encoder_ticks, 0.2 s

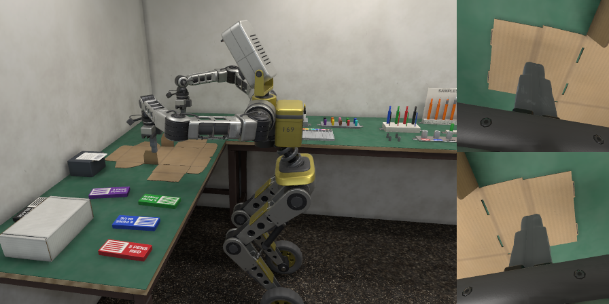R joints 114 50 -112 88 -73 85 -145, 491 -280 879, 1 5 -100, -2 -100 -6, 0. L joints 99 33 -90 86 -81 92 -128, 498 139 880, 0 -6 -100, -1 -100 6, 0. Torso joints 269. Base. Camera -62 1448 1432, 16 -91 -38, -99 -17 -3
3341,2618,771,3050,1221,3012,402,0,3169,2423,1020,3021,1122,3095,593,0,269,0,0,2048

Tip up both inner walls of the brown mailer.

3368,2711,754,3112,1185,3043,377,0,3182,2525,1007,3130,1117,3111,598,1,267,0,0,2048
